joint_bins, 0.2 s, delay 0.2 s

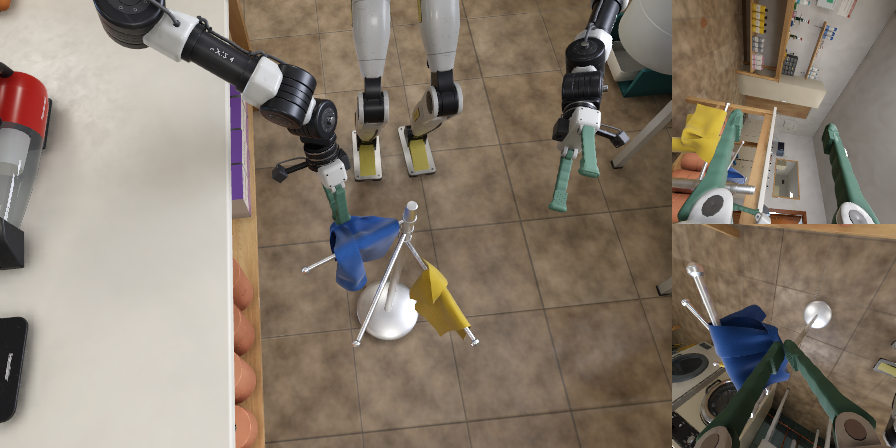R joints 115 44 -113 111 -44 -31 34, 585 -239 738, 39 16 -91, -84 -34 -42, 1. L joints 28 29 -28 111 12 -5 -66, 635 202 859, 93 -36 3, -2 5 100, 124. Torso joints 365. Camera 1048 -262 1744, -40 1 -91, 10 99 -3

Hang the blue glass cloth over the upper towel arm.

128 128 128 128 128 128 128 83 128 128 128 128 128 128 128 255 128
